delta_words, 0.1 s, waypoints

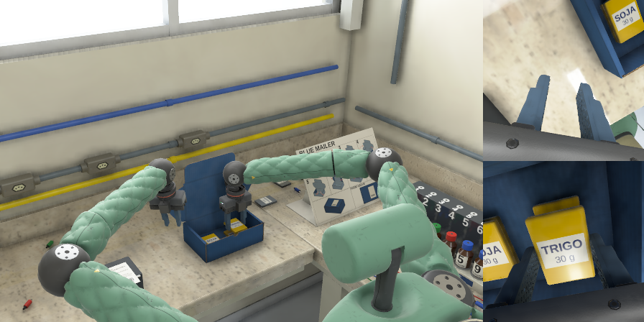R -14 1061 1608, 0 100 0, 83 0 56, 54. L -220 955 1457, 10 98 17, 98 -8 -16, 30. Base. Camera 1121, 0 45 89, 100 -1 0

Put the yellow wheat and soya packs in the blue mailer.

R down 19 cw 1 close 3 L left 19 up 9 near 6 tipaway 2 cw 9 tipright 1 B499500500
